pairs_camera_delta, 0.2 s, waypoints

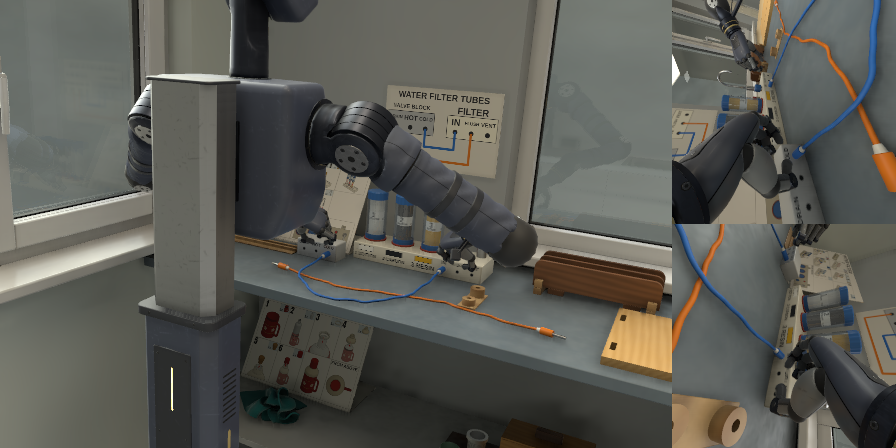R 319 110 1689, 31 70 64, -71 -28 65, 15, tips 18 26 106, 17 68 108, 6 43 74, -10 40 66, -21 40 59. L -44 55 1815, 23 64 74, -93 -7 35, 15, tips 17 -26 106, 17 -68 107, 6 -44 74, -10 -40 66, -21 -39 60. Base. Camera 585, 5 -96 -26

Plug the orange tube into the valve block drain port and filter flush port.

R: position x=+15 y=+5 z=-30 rotation rx=-1.0 ry=+8.7 rz=+2.1 grip=-1 thumb thumb_x=+0 thumb_y=+0 thumb_z=+0 index index_x=+0 index_y=-1 index_z=+0 middle middle_x=+0 middle_y=+0 middle_z=+0 ring ring_x=+0 ring_y=+0 ring_z=+0 little little_x=+0 little_y=+0 little_z=+0 | L: position x=-10 y=-3 z=-7 rotation rx=+0.2 ry=-7.9 rz=-1.6 thumb thumb_x=+0 thumb_y=+0 thumb_z=+0 index index_x=+0 index_y=+0 index_z=+0 middle middle_x=+0 middle_y=+0 middle_z=+0 ring ring_x=+0 ring_y=+0 ring_z=-1 little little_x=+0 little_y=+0 little_z=+0 | base forward=+0 left=+0 turn_left=+0.0
